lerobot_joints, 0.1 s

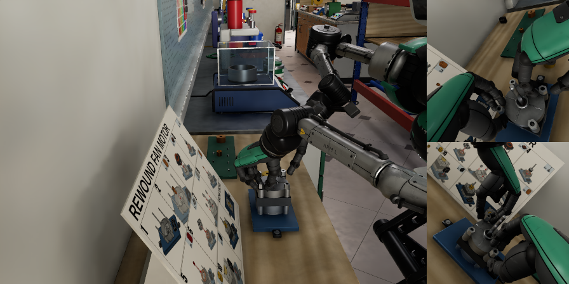R joints 117 48 -108 137 47 -64 88, 433 -31 954, 15 13 -98, 94 29 18, 19, tips 15 31 124, 24 64 126, 6 65 125, -10 41 61, -21 39 56. L joints 93 48 -81 110 84 -57 24, 492 33 951, -14 -15 -98, -74 67 0, 13, tips 15 -34 123, 24 -62 125, 5 -61 125, -10 -43 56, -22 -42 51. Torso joints 215. Base. Camera 573 762 1363, 3 -92 -39, -100 -2 -3
{"right_j1.pos": 117.1, "right_j2.pos": 48.2, "right_j3.pos": -107.9, "right_j4.pos": 137.3, "right_j5.pos": 47.0, "right_j6.pos": -63.6, "right_j7.pos": 87.5, "right_grip.pos": 19, "right_thumb_x.pos": 14.7, "right_thumb_y.pos": 30.6, "right_thumb_z.pos": 124.2, "right_index_x.pos": 23.8, "right_index_y.pos": 63.7, "right_index_z.pos": 125.7, "right_middle_x.pos": 6.3, "right_middle_y.pos": 64.6, "right_middle_z.pos": 125.2, "right_ring_x.pos": -9.8, "right_ring_y.pos": 41.1, "right_ring_z.pos": 60.9, "right_little_x.pos": -21.4, "right_little_y.pos": 38.9, "right_little_z.pos": 55.6, "left_j1.pos": 92.7, "left_j2.pos": 47.9, "left_j3.pos": -81.3, "left_j4.pos": 110.3, "left_j5.pos": 84.0, "left_j6.pos": -56.7, "left_j7.pos": 24.4, "left_grip.pos": 13, "left_thumb_x.pos": 15.4, "left_thumb_y.pos": -33.6, "left_thumb_z.pos": 122.7, "left_index_x.pos": 24.2, "left_index_y.pos": -61.8, "left_index_z.pos": 124.9, "left_middle_x.pos": 5.5, "left_middle_y.pos": -61.0, "left_middle_z.pos": 124.8, "left_ring_x.pos": -10.0, "left_ring_y.pos": -42.9, "left_ring_z.pos": 55.6, "left_little_x.pos": -21.8, "left_little_y.pos": -41.6, "left_little_z.pos": 51.0, "t1.pos": 215.1, "forward.pos": 0.0, "left.pos": 0.0, "turn_left.pos": 0.0}

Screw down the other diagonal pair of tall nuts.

{"right_j1.pos": 121.8, "right_j2.pos": 54.2, "right_j3.pos": -112.9, "right_j4.pos": 135.5, "right_j5.pos": 54.6, "right_j6.pos": -44.3, "right_j7.pos": 60.5, "right_grip.pos": 19, "right_thumb_x.pos": 14.8, "right_thumb_y.pos": 30.1, "right_thumb_z.pos": 124.2, "right_index_x.pos": 24.4, "right_index_y.pos": 63.8, "right_index_z.pos": 125.8, "right_middle_x.pos": 6.3, "right_middle_y.pos": 63.5, "right_middle_z.pos": 125.2, "right_ring_x.pos": -9.8, "right_ring_y.pos": 40.1, "right_ring_z.pos": 65.5, "right_little_x.pos": -21.4, "right_little_y.pos": 39.1, "right_little_z.pos": 57.4, "left_j1.pos": 96.5, "left_j2.pos": 44.9, "left_j3.pos": -83.2, "left_j4.pos": 114.5, "left_j5.pos": 70.6, "left_j6.pos": -66.8, "left_j7.pos": 55.8, "left_grip.pos": 12, "left_thumb_x.pos": 15.3, "left_thumb_y.pos": -34.3, "left_thumb_z.pos": 122.7, "left_index_x.pos": 24.2, "left_index_y.pos": -61.7, "left_index_z.pos": 124.9, "left_middle_x.pos": 5.5, "left_middle_y.pos": -60.6, "left_middle_z.pos": 124.6, "left_ring_x.pos": -10.1, "left_ring_y.pos": -42.0, "left_ring_z.pos": 56.5, "left_little_x.pos": -21.6, "left_little_y.pos": -41.1, "left_little_z.pos": 52.0, "t1.pos": 211.4, "forward.pos": 0.2, "left.pos": 0.0, "turn_left.pos": 0.0}
